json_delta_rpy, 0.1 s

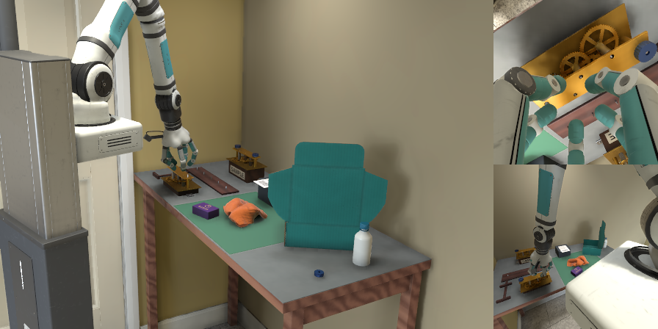R 490 142 107, 27 9 -96, 95 -15 26, 43, tips 0 -30 147, 28 -10 146, 17 24 147, -17 24 146, -28 -9 147. Camera -653 -1302 663, 69 67 -29, 70 -71 2

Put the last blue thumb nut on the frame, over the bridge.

{"arm": {"position": {"x": -4.8, "y": -14.6, "z": 0.3}, "rotation": {"roll": -0.8, "pitch": -1.8, "yaw": 1.5}, "grip": 0.28}}
